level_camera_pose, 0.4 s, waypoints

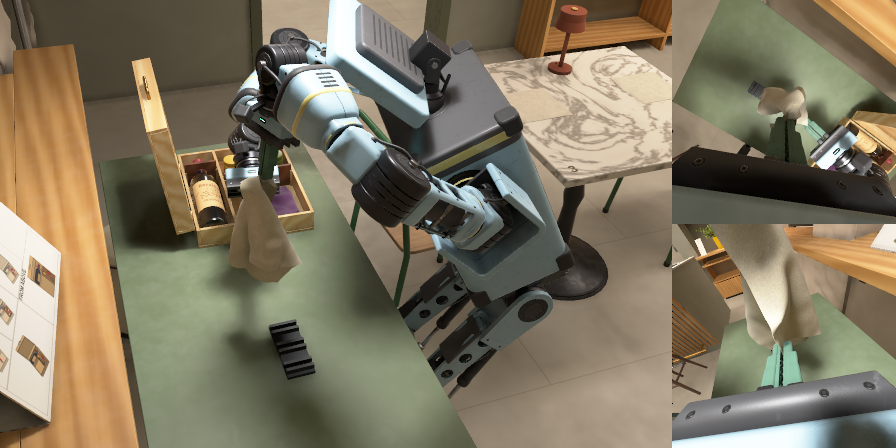R -130 953 1200, 16 40 -90, -99 2 -17, 2. L -104 784 1137, -14 98 -16, -64 3 77, 2. Base. Camera 1192, 2 62 78, 100 -3 0
R467738550516540410401502483002 L474696534486598484436503577002 B500500500

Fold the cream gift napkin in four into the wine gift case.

R468735555519552417402501479005 L475697533482598491461502592002
